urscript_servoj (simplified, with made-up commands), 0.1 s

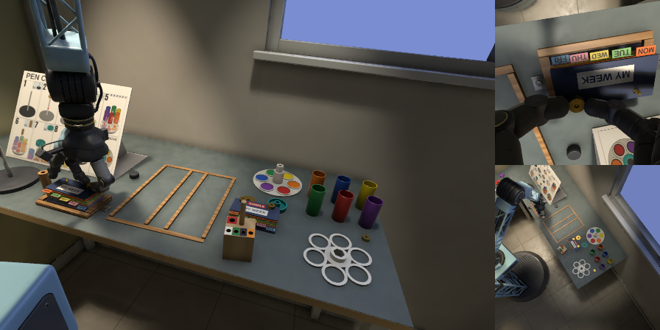R joints -2 45 14 117 -19 16 -35, 627 155 851, 5 9 -99, 44 89 10, 17, tips 0 -22 158, 30 110 169, 0 18 160, -30 111 168. Torso joints 580. Camera 55 -239 1268, 88 -4 -48, 1 -100 9
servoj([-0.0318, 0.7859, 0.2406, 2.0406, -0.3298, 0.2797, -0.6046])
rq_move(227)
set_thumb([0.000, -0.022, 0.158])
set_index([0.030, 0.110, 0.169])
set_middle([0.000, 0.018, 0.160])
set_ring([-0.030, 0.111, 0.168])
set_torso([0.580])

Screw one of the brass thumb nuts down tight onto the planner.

servoj([-0.1474, 0.7607, 0.1132, 2.0834, -0.1434, 0.1716, -0.3000])
rq_move(252)
set_thumb([0.000, -0.020, 0.157])
set_index([0.030, 0.109, 0.169])
set_middle([0.000, 0.015, 0.159])
set_ring([-0.030, 0.110, 0.169])
